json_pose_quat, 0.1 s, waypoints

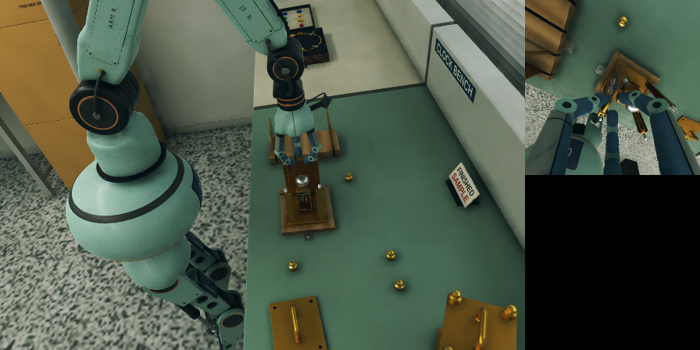R 356 -134 141, 0 -1 -100, -34 -94 1, 23, tips 0 -19 147, 17 9 146, -17 10 147. Base. Camera 121 -826 755, 15 73 -66, 93 -34 -17
{"arm": {"position": [0.356, -0.134, 0.141], "rotation": [0.004, 0.985, -0.173, -0.002], "gripper": 0.023, "thumb": [0.000, -0.019, 0.147], "index": [0.017, 0.009, 0.146], "middle": [-0.017, 0.010, 0.147]}, "base": [0.000, 0.000, 0.000]}

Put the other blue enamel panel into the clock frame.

{"arm": {"position": [0.357, -0.087, 0.165], "rotation": [0.001, 1.000, 0.007, -0.005], "gripper": 0.021, "index": [0.017, 0.009, 0.147]}, "base": [0.001, 0.000, 0.000]}
